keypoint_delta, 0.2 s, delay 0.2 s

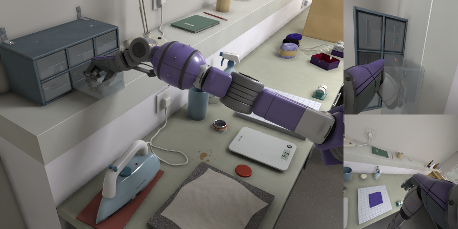R 600 230 999, 0 100 0, -18 0 98, 96, tips 15 -12 123, 21 106 124, 4 106 125, -13 107 122. L -237 482 828, -61 69 -40, 59 6 -80, 8, tips 18 -30 107, 18 -62 108, 6 -44 68, -10 -41 61. Camera 773, 2 57 82, 100 -3 0

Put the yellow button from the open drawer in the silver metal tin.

R500500500 L501488500493499507498497499t500499499i500503499m500500501r500500500
